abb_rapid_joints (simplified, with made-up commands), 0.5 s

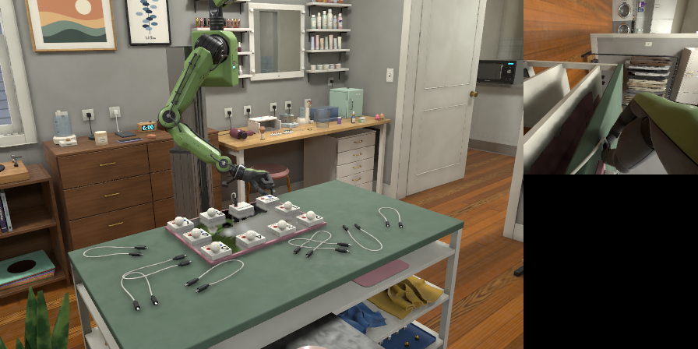R joints -30 31 86 12 -36, 367 -376 856, 67 -49 -55, 63 77 9, 0, tips 15 37 123, 16 59 125, 7 44 63, -10 43 56. Torso joints 867. Base. Camera 681 -1893 1415, -22 93 -29, 98 22 -2
MoveAbsJ [-29.7,30.6,86.4,11.5,-35.6], v10, fine, tool0;
g_MoveTo 0.0;
Set_thumb [14.5,36.8,123.4];
Set_index [16.5,58.8,124.9];
Set_middle [6.9,44.2,63.3];
Set_ring [-10.1,42.5,56.0];
Set_torso [867.3];
Set_base [0.0,0.0,0.0];

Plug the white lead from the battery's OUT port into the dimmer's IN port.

MoveAbsJ [-32.3,34.5,91.8,8.6,-32.3], v50, fine, tool0;
Set_thumb [14.5,39.8,122.5];
Set_index [16.5,54.7,123.9];
Set_middle [5.9,44.2,64.3];
Set_ring [-10.1,42.5,57.4];
